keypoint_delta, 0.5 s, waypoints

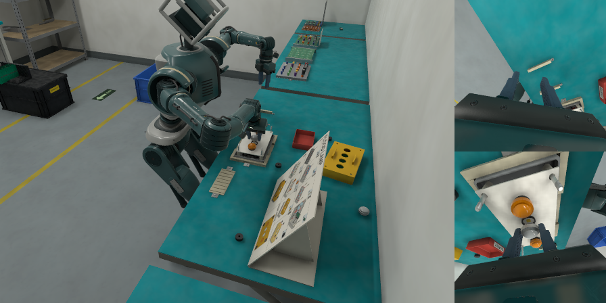R 130 751 1189, 15 90 41, -95 1 32, 34. L 203 677 1595, 0 100 -1, 54 -1 -84, 44. Base. Camera 826, 1 57 82, 100 -2 0

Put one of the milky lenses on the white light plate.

R502512500467501510532500488 L500500500 B500500500
